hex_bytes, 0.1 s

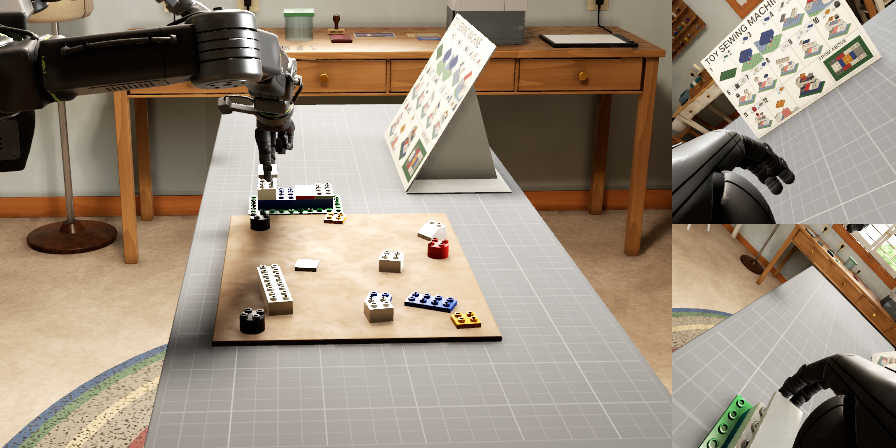R -115 495 1735, 0 100 0, -5 0 100, 59, tips 12 4 105, 20 75 106, 6 75 105, -8 33 49, -18 33 44. L -232 363 2012, 0 100 0, -95 0 -31, 44, tips 13 -11 104, 20 -67 105, 5 -67 105, -9 -34 55, -18 -32 50. Base. Camera 565, 0 32 95, 100 0 0

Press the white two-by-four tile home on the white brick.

7727F781680080080073E80080080080080080080080080080080080080080080080080080080080080074E800800800800800800800800800800800800800800800800800800
